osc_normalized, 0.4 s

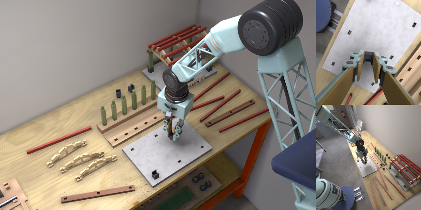R 665 71 98, 1 0 -100, 92 39 1, 21. Base. Camera -61 730 1379, 52 -41 -75, -60 -80 3

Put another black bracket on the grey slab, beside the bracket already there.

[-0.344, 0.075, -0.062, -0.002, 0.004, -0.423, 1.00, 0.000, 0.000, 0.000]
